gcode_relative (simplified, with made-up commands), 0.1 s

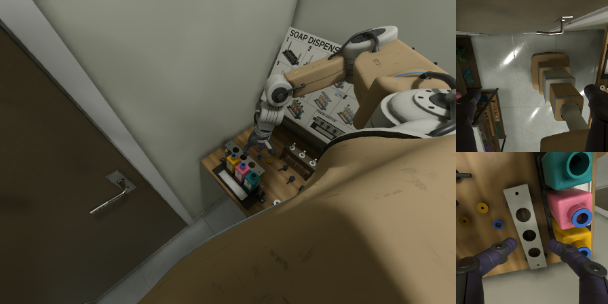R 311 -393 1005, 13 1 -99, 27 96 4, 37, tips 0 -27 146, 0 26 147. L 393 227 1414, 0 0 -100, 0 -100 0, 126, tips 0 75 146, 0 -74 147. Base. Head -40 55. Camera 70 -48 1583, 44 -37 -82, -64 -77 0

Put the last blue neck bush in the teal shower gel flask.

T1 G91 G1 X3.2 Y-14.4 Z-9.1 A0.6 B1.1 C-3.6 S36.7
